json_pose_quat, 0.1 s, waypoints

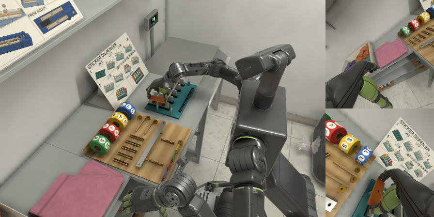R 504 -223 881, -1 0 -100, 100 -9 -1, 80, tips 15 -1 125, 24 94 125, 7 94 126, -10 41 60, -22 41 54. L 311 439 1019, -1 0 -100, -100 0 1, 96, tips 15 12 123, 21 -106 124, 4 -106 125, -13 -107 122, -28 -104 102. Base. Camera 147 783 1792, 23 -70 -68, -95 -31 0
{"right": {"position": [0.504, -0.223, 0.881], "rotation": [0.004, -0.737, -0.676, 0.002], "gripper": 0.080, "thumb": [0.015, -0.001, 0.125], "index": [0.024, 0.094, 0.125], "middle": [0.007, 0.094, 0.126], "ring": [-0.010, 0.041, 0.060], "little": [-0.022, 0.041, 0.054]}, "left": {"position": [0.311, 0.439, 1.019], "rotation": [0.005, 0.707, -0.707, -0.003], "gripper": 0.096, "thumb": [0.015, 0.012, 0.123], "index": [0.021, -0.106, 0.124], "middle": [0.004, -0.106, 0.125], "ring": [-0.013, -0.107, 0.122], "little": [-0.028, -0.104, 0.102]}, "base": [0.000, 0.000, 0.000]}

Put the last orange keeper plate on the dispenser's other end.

{"right": {"position": [0.507, -0.225, 0.874], "rotation": [0.000, -0.736, -0.677, -0.001], "gripper": 0.065, "thumb": [0.015, 0.005, 0.125], "index": [0.023, 0.089, 0.126], "middle": [0.007, 0.092, 0.126], "ring": [-0.011, 0.041, 0.060], "little": [-0.021, 0.040, 0.055]}, "left": {"position": [0.310, 0.439, 1.020], "rotation": [0.000, 0.708, -0.707, -0.001]}, "base": [0.000, -0.001, -0.001]}
